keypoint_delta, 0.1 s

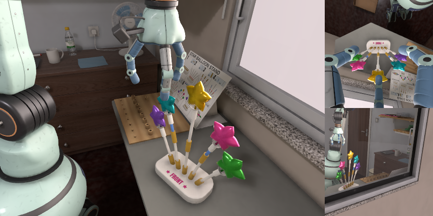R -2 201 405, -1 100 0, -22 0 97, 92, tips 0 -54 147, 47 27 147, -46 27 147. Base. Camera 652, 2 56 83, 100 -3 0

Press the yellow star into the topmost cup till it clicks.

done
